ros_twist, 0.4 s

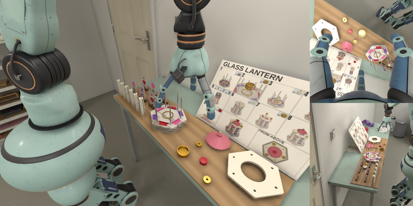R 285 -301 274, 0 0 -100, 0 100 0, 142, tips 0 -81 147, 70 40 147, -70 40 147. Base. Camera 29 -536 513, 44 69 -58, 81 -58 -7

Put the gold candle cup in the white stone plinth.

twist: {linear: {x: 0.001, y: 0.006, z: -0.085}, angular: {x: 0.00, y: 0.00, z: 0.00}}
gripper: {position: 0.112}
thumb: {thumb_x: 0.000, thumb_y: 0.035, thumb_z: -0.002}
index: {index_x: -0.037, index_y: -0.020, index_z: -0.001}
middle: {middle_x: 0.037, middle_y: -0.020, middle_z: -0.001}
cmd_vel: {linear: {x: 0.000, y: 0.000}, angular: {z: 0.000}}
